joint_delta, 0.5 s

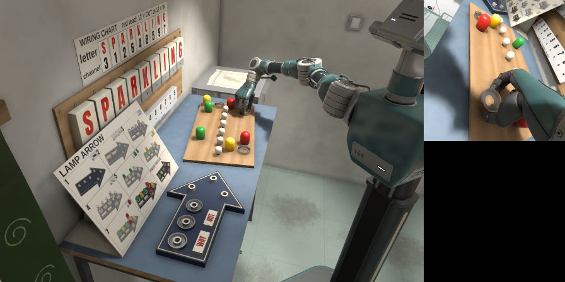R joints 102 118 -115 40 134 -88 -111, 50 -731 28, 1 0 -100, 89 47 1, 47, tips 15 15 124, 24 77 125, 6 77 125, -10 40 63, -21 40 57. Torso joints 701. Base. Camera 809 443 758, -37 -75 -55, -90 42 3

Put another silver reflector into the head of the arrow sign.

R434508544532527501516485t502521496i499489498m500488497r500501495l500501497
